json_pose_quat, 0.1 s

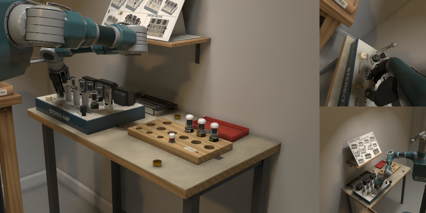R 457 103 912, 16 -18 -97, 74 67 0, 17, tips 15 30 124, 24 62 125, 6 62 125, -9 40 60, -20 38 55. Base. Camera -825 -877 1361, 87 38 -31, 40 -92 1
{"arm": {"position": [0.457, 0.103, 0.912], "rotation": [0.108, 0.405, 0.907, -0.048], "gripper": 0.017, "thumb": [0.015, 0.030, 0.124], "index": [0.024, 0.062, 0.125], "middle": [0.006, 0.062, 0.125], "ring": [-0.009, 0.040, 0.060], "little": [-0.020, 0.038, 0.055]}, "base": [0.000, 0.000, 0.000]}

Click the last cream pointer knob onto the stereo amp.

{"arm": {"position": [0.456, 0.103, 0.906], "rotation": [0.115, 0.403, 0.908, -0.031], "gripper": 0.002, "thumb": [0.018, 0.057, 0.114], "index": [0.022, 0.049, 0.120], "middle": [0.006, 0.048, 0.119], "ring": [-0.010, 0.040, 0.059], "little": [-0.019, 0.038, 0.056]}}
